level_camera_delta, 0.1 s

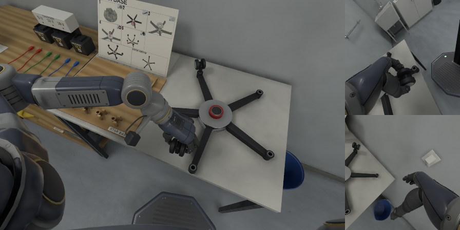R 488 257 289, 0 100 0, 16 0 99, 96, tips 15 -12 123, 21 106 124, 4 106 125, -13 107 122, -28 104 102. L 21 506 203, -1 100 0, -95 -1 32, 41, tips 15 -18 125, 24 -74 125, 7 -74 125, -10 -42 56, -22 -42 51. Base. Head 9 58. Camera 640, 0 85 53, 100 0 0

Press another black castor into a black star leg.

R500500500 L526508464500510499485t504458485i497522494m498521493r500500501l501500500 B500500500
